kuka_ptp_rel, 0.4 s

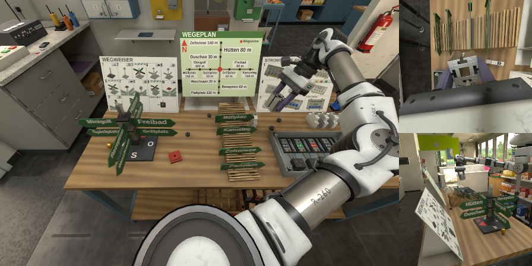R joints 69 99 -84 61 -61 107 -105, 727 -307 1075, -10 40 -91, 97 24 0, 48. Torso joints 675. Base. Camera 247 -2 1462, 65 -1 -76, -2 -100 0

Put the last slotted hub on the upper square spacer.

PTP_REL {A1 -5.65, A2 6.10, A3 -3.02, A4 5.43, A5 9.87, A6 0.35, A7 -0.67}
GRIP(37.8)
